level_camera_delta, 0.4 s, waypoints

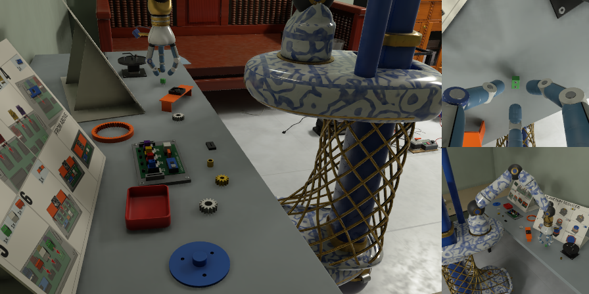R -183 377 1265, 1 100 0, 74 -1 68, 33, tips 0 -25 146, 21 13 146, -21 12 146. Base. Camera 427, 1 46 89, 100 -3 0

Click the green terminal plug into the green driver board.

R497528499500504500500i500500500m500500500
